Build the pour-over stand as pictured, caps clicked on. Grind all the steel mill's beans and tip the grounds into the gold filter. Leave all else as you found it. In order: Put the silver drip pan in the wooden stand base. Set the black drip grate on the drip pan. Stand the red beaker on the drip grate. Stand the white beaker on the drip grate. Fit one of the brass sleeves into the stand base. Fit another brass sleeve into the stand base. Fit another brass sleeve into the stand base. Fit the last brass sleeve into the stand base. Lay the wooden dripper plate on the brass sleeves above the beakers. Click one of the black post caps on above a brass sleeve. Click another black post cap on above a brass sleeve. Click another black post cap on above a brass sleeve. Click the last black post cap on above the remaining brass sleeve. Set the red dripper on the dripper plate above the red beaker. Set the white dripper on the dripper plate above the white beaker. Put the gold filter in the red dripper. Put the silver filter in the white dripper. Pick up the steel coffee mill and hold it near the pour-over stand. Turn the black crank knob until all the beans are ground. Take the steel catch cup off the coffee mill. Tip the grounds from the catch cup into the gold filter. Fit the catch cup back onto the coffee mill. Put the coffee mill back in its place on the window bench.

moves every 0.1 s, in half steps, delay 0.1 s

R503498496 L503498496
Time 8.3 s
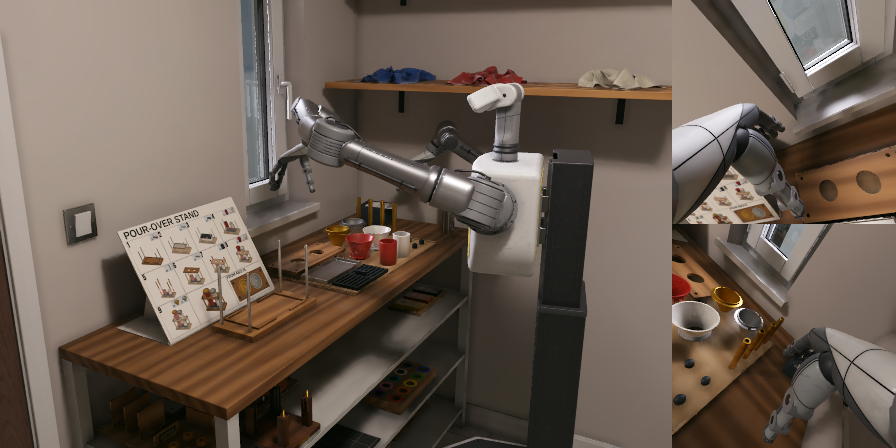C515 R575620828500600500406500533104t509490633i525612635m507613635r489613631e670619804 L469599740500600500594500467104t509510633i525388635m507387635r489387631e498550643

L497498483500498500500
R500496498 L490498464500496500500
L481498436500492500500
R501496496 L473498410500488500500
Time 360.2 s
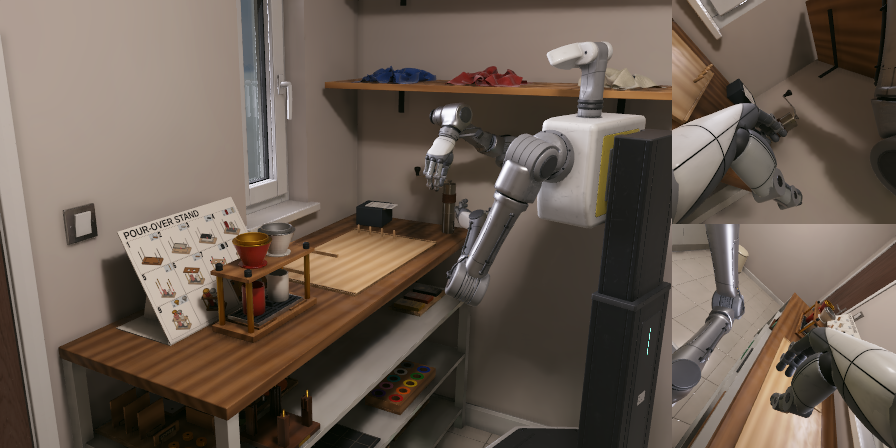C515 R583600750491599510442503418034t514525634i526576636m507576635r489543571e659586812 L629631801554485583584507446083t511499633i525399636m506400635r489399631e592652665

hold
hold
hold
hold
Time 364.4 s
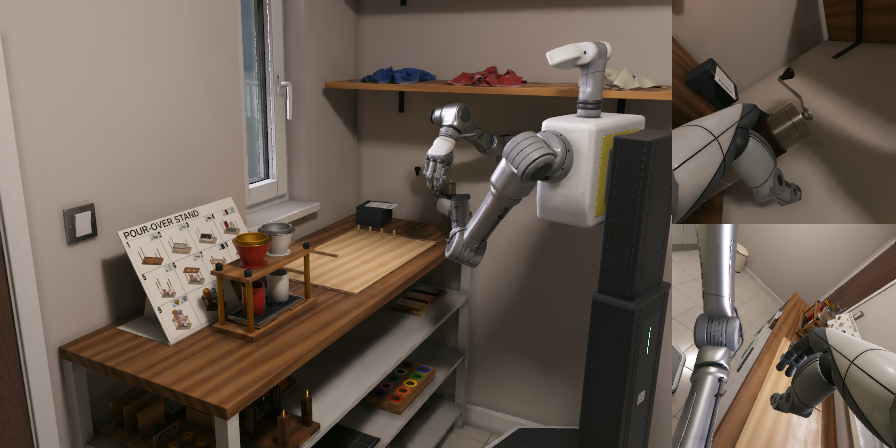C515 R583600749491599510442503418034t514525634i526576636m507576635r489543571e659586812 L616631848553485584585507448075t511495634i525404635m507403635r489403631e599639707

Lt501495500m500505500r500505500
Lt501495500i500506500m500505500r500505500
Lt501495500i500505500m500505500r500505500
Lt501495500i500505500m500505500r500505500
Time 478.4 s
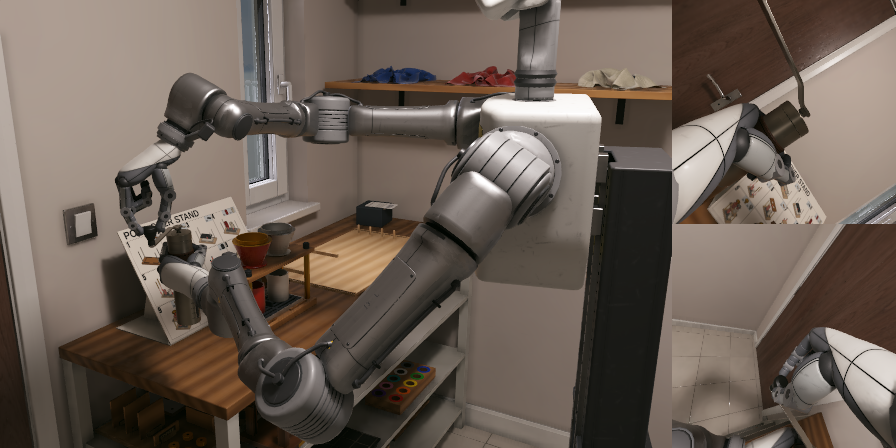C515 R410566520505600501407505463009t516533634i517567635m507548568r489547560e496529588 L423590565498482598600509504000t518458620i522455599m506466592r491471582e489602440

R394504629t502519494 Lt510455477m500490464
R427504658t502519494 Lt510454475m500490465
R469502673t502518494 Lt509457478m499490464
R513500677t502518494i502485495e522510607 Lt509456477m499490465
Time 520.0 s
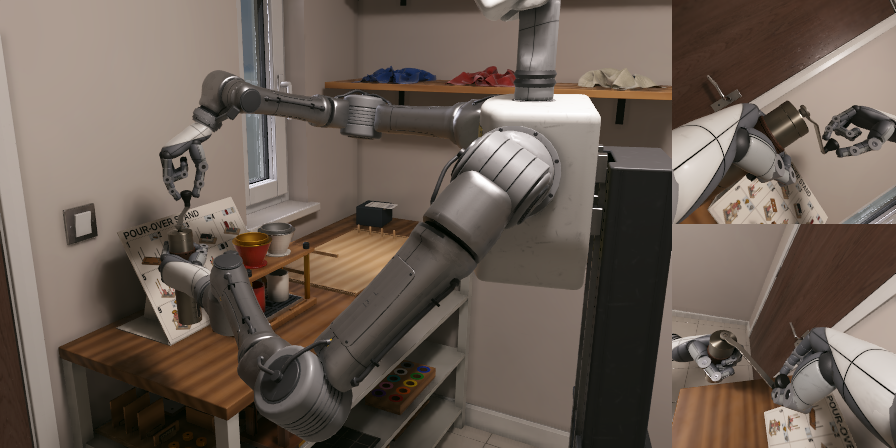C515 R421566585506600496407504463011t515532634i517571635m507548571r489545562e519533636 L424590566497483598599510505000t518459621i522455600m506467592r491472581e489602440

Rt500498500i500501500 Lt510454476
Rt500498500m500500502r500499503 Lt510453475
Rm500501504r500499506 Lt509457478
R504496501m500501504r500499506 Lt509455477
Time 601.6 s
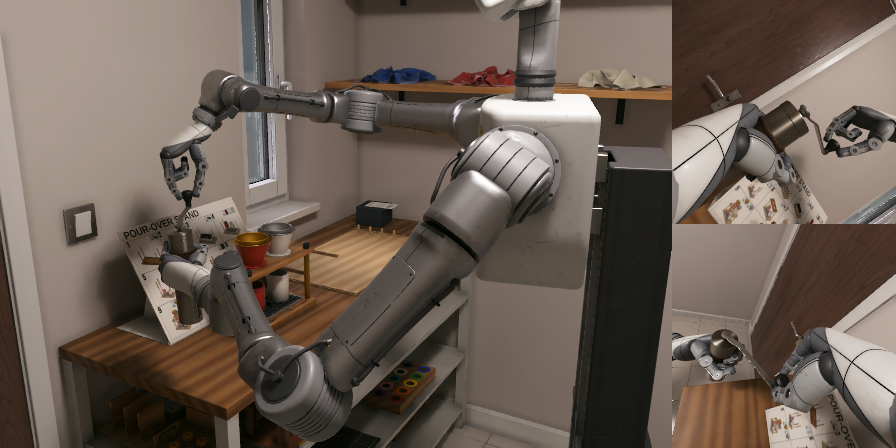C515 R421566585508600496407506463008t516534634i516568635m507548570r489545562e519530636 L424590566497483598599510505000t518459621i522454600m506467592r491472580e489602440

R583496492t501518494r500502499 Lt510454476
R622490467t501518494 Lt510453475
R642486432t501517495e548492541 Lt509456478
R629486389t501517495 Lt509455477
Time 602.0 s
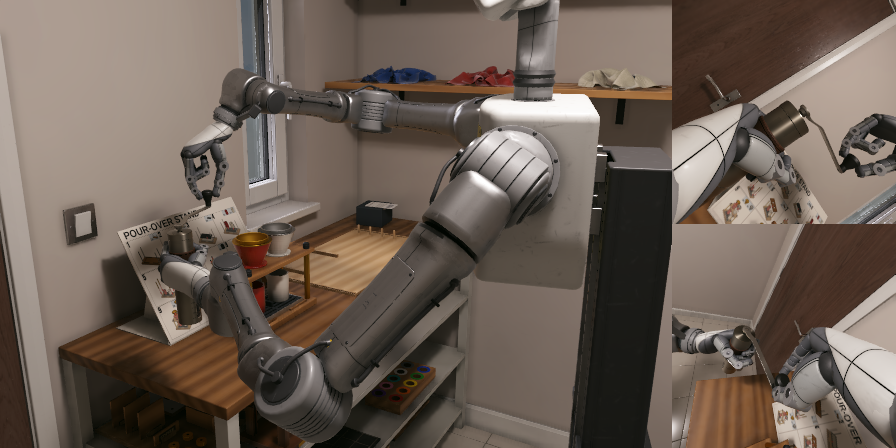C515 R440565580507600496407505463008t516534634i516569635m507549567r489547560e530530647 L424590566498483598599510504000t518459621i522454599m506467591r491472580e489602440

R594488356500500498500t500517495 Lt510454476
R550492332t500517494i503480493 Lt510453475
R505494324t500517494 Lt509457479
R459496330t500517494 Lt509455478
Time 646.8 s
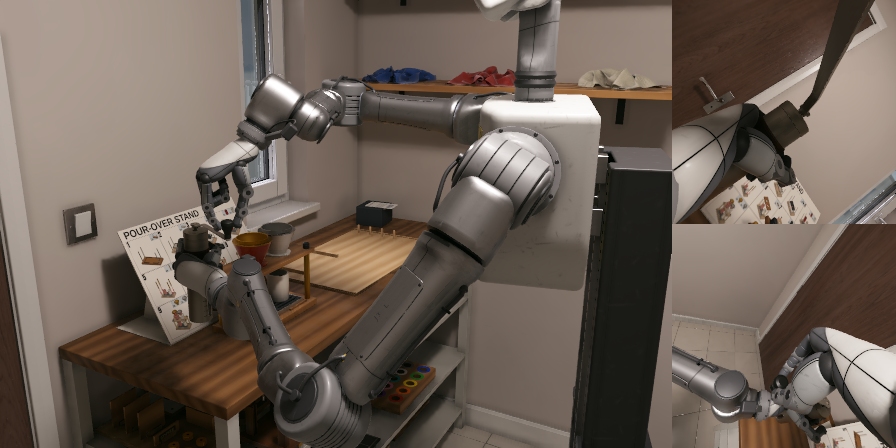C515 R451566525501600501407502463010t515531634i517566635m507548567r489547560e506523618 L431589567498480598599516505000t518459621i522454600m506467591r491472580e495608441

Rt501519495 Lt510454476
Rt501519494 Lt510453475r500483471
Rt501520494 Lt509456478
Rt501520494 Lt509455477
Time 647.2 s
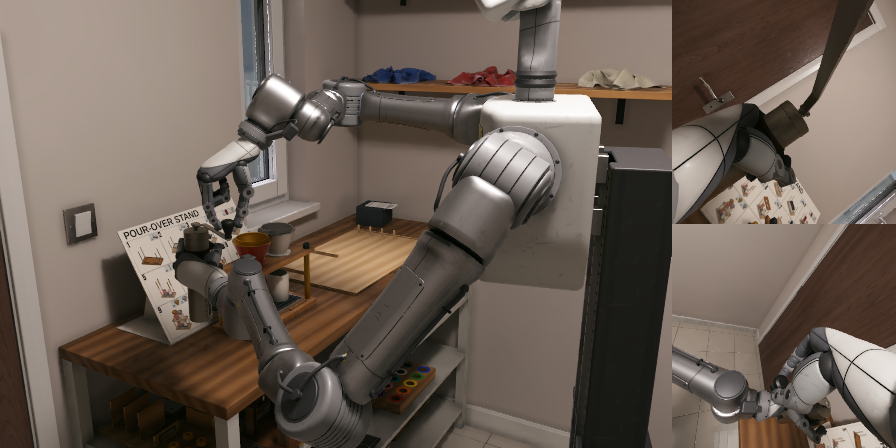C515 R451566525501600501407501463010t515531634i517566635m507548567r489547560e506523618 L431589567498480598598517505000t518459621i522454600m506467591r491472580e495608441

R494496497t501520494 Lt510454476
R469500478t501520494 Lt510453475
R431504463t501520494 Lt509457479
R385502463t501520494 Lt509455478i500498457
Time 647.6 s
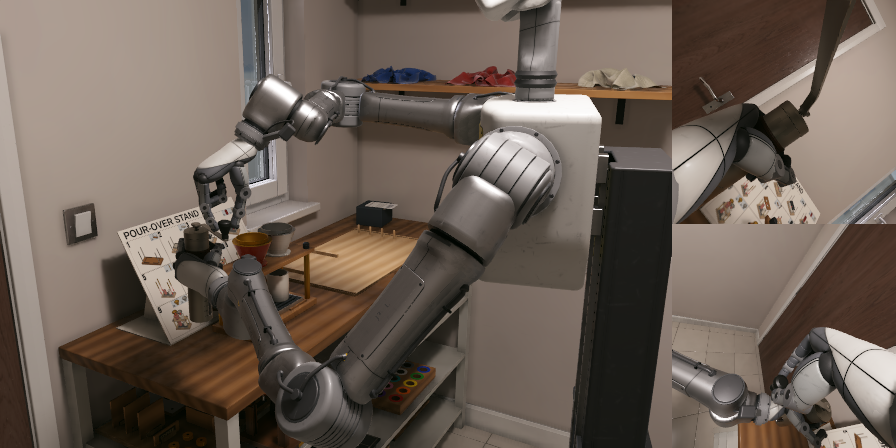C515 R446567522501600500407501463010t515531634i517566635m507548567r489547560e503524612 L431589567498480598598517505000t518459621i522454599m506467591r491472580e496609441

R349498481t501520494 Lt510454476
R340494522t501520494e474500426 Lt510453475
R348492567t501519494e481502444 Lt509456478
R373490612t501520494e492504474 Lt509455477
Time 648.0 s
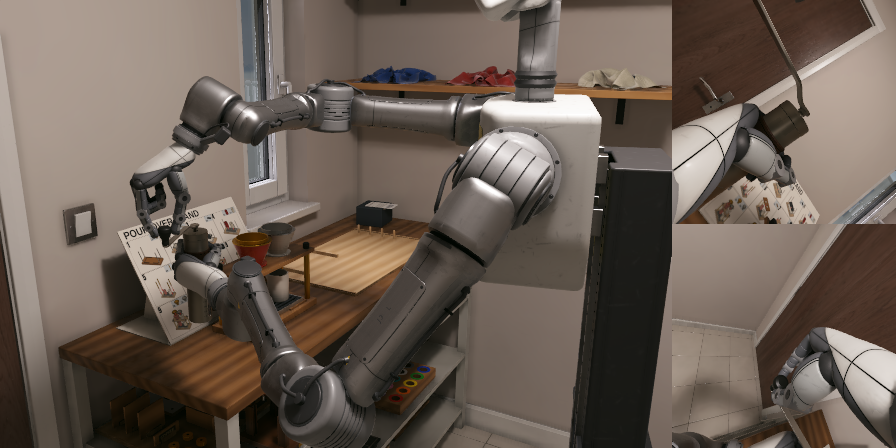C515 R420567519503600501407503463010t515531634i517565635m507548567r489547560e498523599 L431589566498478598599516505000t518459621i522454600m506467591r491472580e496609442

R404490643t501520494i503483494e498504500 Lt510454476
R442490664t501520494e510506536 Lt510453475r500483472
R482490669t501520494e522506571 Lt509457478i499498457
R529494668t502520494e543508611 Lt509455478
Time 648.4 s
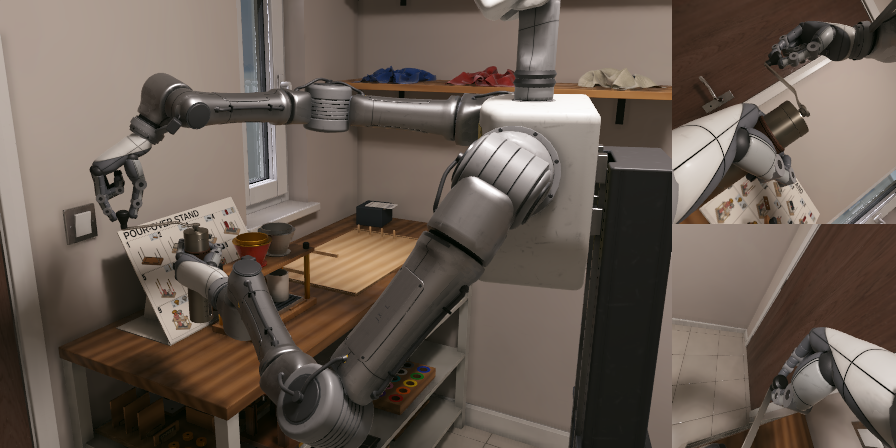C515 R398565550502600500407502463010t515531634i517565635m507548567r489547560e500524604 L431589567499479598598517505000t518459621i522454600m506467591r491472580e496608442

R572494657t502520494e565508637 Lt510454477
R610494633t501519494e588506648 Lt510453475
R640496602t502519494 Lt509456478
R662500561t502519494i503482493 Lt510455477
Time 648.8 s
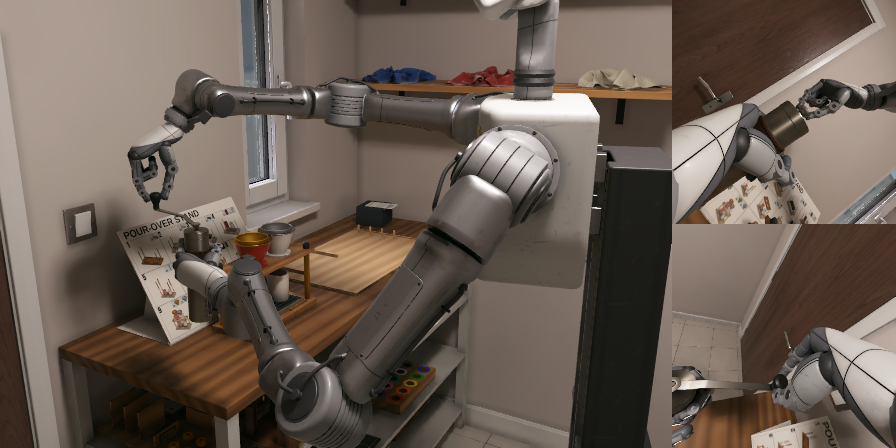C515 R413565580500600500407500463009t515532634i517566636m507548567r489547560e518525635 L431589567499480598598517505000t518459621i522454600m506467591r491472580e496608442

R669500518t501518495 Lt510454476
R668504471t501518495 Lt510453475
R657504430t501518495e558490541 Lt509456478
R633506390t501518495e509496506 Lt509455478
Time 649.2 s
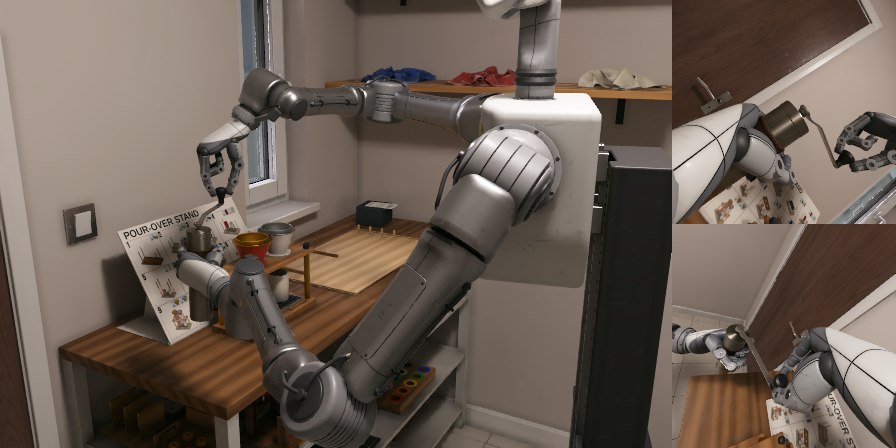C515 R447565582499600500407499464009t516532634i517567636m507548567r489547560e537524652 L432589568498480598598518505000t518459621i522454600m506467591r491472580e497609442

R604506358t501518495e460502473 Lt510454477
R563504337t501518495 Lt510453475
R524504328t501518494 Lt509456478
R477502329t501518494 Lt510455477
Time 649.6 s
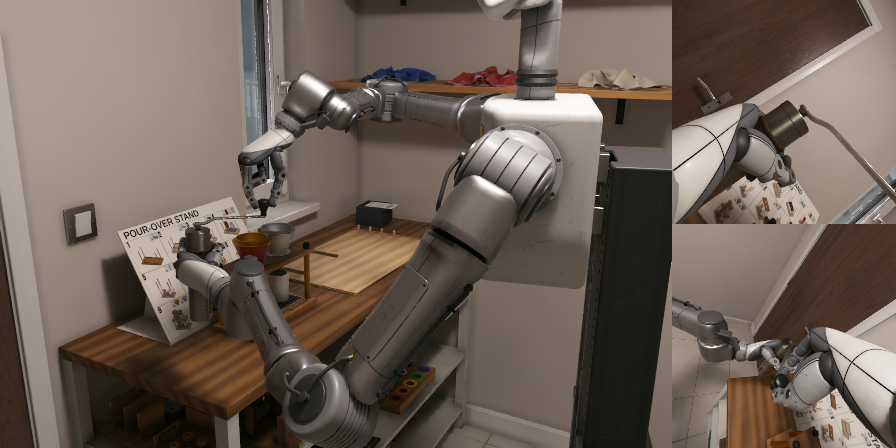C515 R465567554500600501407500464009t516532634i517566635m507548567r489547560e523525640 L431589567498479598598518506000t518459621i522454599m506467591r491472580e497610442

R436500343t501518494 Lt510454476r501483472
R400500367t501518494e410500368 Lt510453475
R372498398t502519495e431496376 Lt509456478
R352494441t502519495e450498394 Lt509455478
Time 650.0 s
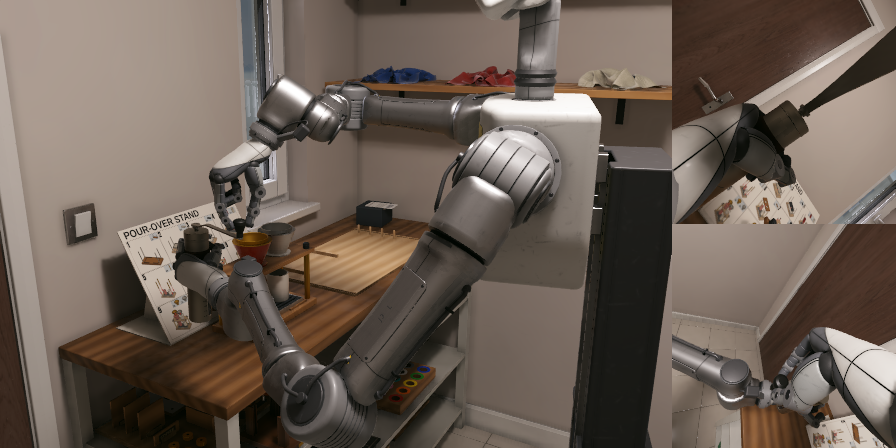C515 R449567523502600501407502463009t515531634i517566635m507548567r489547560e503525612 L431589567498478598598517505000t518459621i522454599m506467591r491472580e497609442

R341494482t502519494e463500408 Lt510454476
R340492531t502520494 Lt510453475
R349490571t502519494i502483494 Lt509456478
R373490612t502520494 Lt509455477
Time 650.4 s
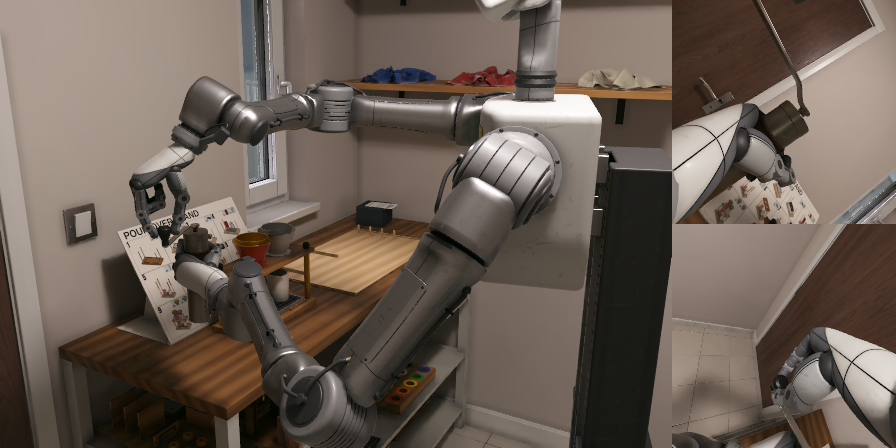C515 R416567522503600501407503463010t515531634i518565635m507548567r489547560e498524596 L431589567498478598599516505000t518459621i522454600m506467591r491472580e496609442

R402490639t502520494 Lt510454476m499489465
R445490663t503520494 Lt510453475
R486490670t502520494e527500578 Lt509457478
R533492668t502520494 Lt509455478
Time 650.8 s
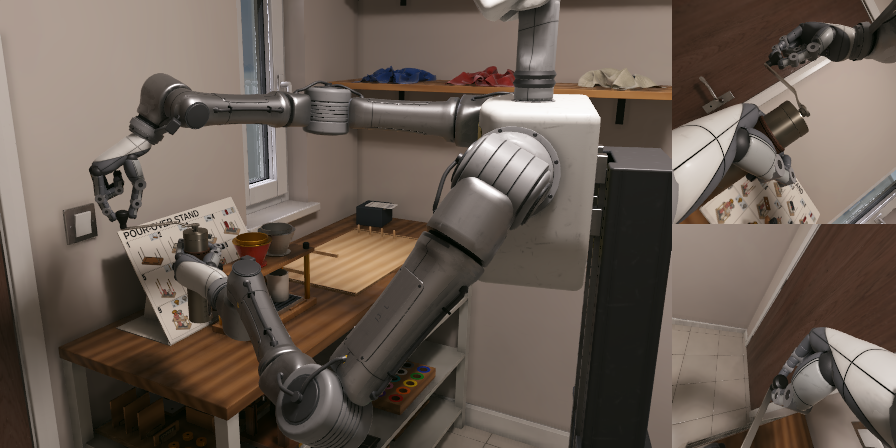C515 R398566546502600500407502463009t515531634i517565635m507548567r489547560e498525599 L431589567499479598599516505000t518459621i522454600m506467591r491472580e496609442

R572492657t502519494 Lt510454477
R612496634t502519495 Lt510453475
R640496602t502519495e607504643 Lt509456478
R662498559t502518495e610500623 Lt510455477m500489465
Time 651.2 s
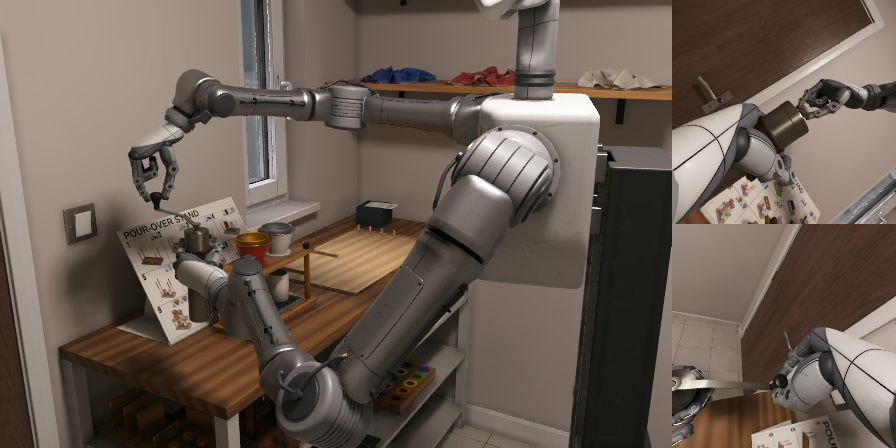C515 R410565578500600500407500463009t516532634i517566635m507548567r489547560e512526628 L431589567499480598598517505000t518459621i522454600m506467591r491472580e496608442

R670500516t502518494e607494598 Lt510454476
R668502469t502517495 Lt510453475
R657506428t502517495 Lt509456478
R633504390t502517495i504480493 Lt509455478
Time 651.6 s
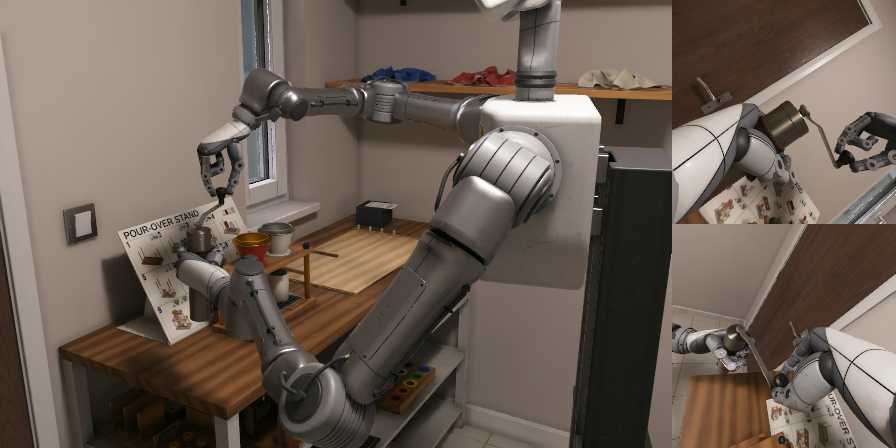C515 R443565584499600500407499464008t516533634i516567636m507548567r489547560e535525650 L432589568498480598598518505000t518459621i522454599m506467591r491472580e496609442

R604506360t502517495 Lt510454476
R561506338t502517495i503480493 Lt510453475
R521506325t502517495 Lt509456478
R475502329t502518494i502481493e380500377 Lt509455477
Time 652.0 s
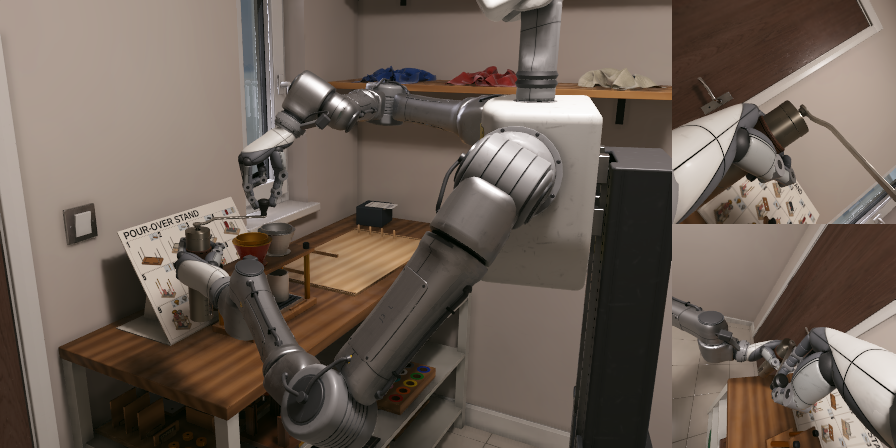C515 R464566558500600500407500464009t516532634i518566636m507548567r489547560e529527646 L431589567498479598598518506000t518459621i522454599m506467591r491472580e497610442

R438500343t502518494e392494365 Lt510454476
R401498369t502519494 Lt510453475
R373498400t502519494 Lt509457479i500498457
R350496443t502519494 Lt509455478r500483471
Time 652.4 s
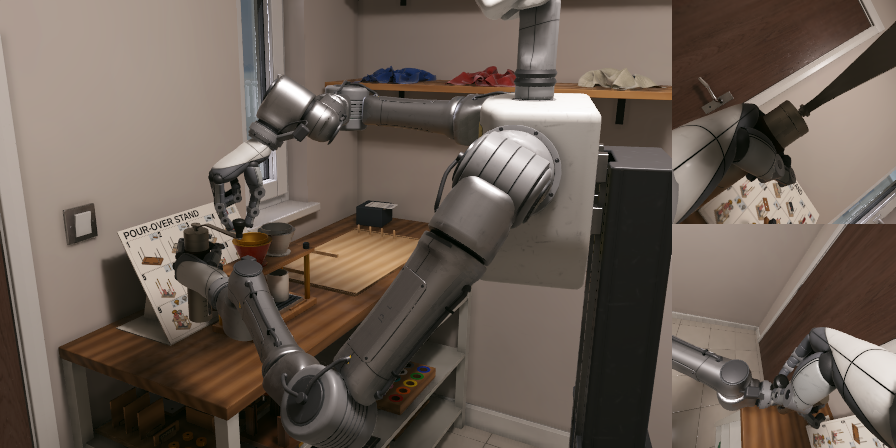C515 R449567523502600501407502463009t515532634i517566635m507548567r489547560e503526612 L431589567498478598598517505000t518459621i522454599m506467591r491472580e497609442

R338494484t502519494 Lt510454476
R340492531t502519495i503482494 Lt510453475
R349490573t502519494i503483494e486496451 Lt509456478
R374490614t503520494e492498476 Lt509455477
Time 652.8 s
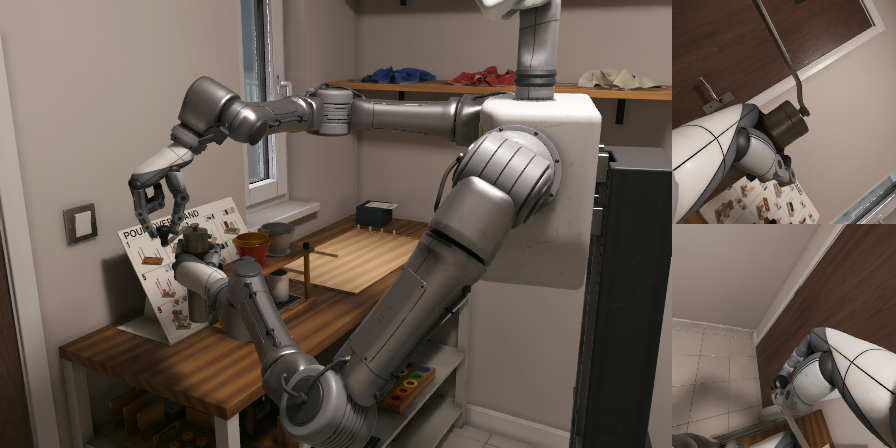C515 R416567522503600501407503463010t515530634i517564635m507548567r489547560e497525596 L431589566498479598599516505000t518459621i522454600m506467591r491472580e496609442

R404488641t503521494e500498502 Lt510454476
R447490661t502521494 Lt510453475i499498457
R488492673t502520494 Lt509457478
R535494669t502520494 Lt509455478
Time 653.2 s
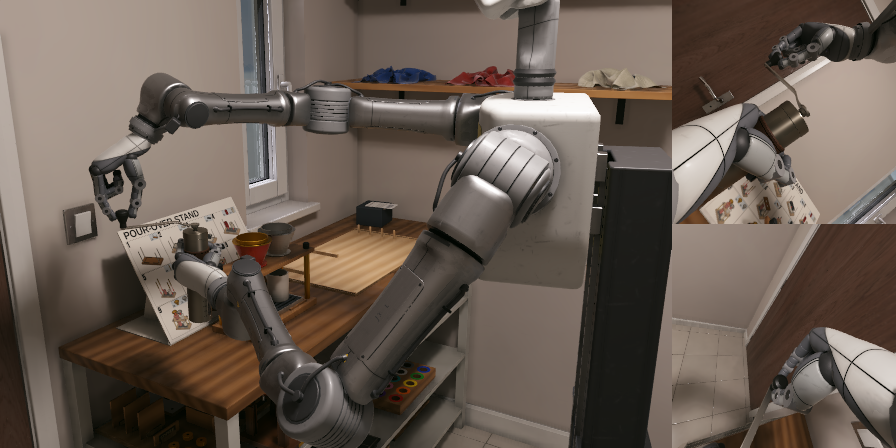C515 R398566551502600500407502463009t515531634i517565635m507548567r489547560e500525605 L431589567499480598598517505000t518459621i522454600m506467591r491472580e496608442

R574492655t502520494e567508638 Lt510454477
R614494628t502519494e588504646 Lt510453475
R636496595e600502635 Lt509456478
R629498551t502518494e588502601 Lt510455477
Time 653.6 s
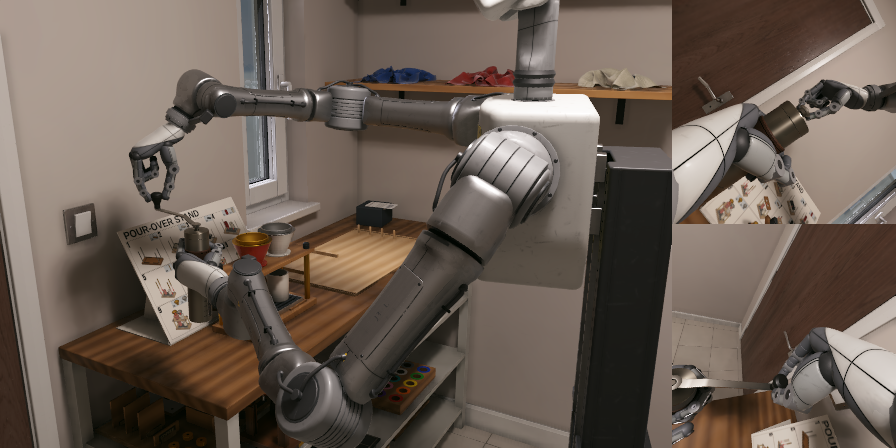C515 R414565581500600500407500464009t516532634i517566635m507548567r489547560e518526635 L431589567498480598598517505000t518459621i522454600m506467591r491472580e496609441

R602498518t502518495e560502561 Lt510454476
R559502500 Lt510453475
Lt509456478
Lt509455478
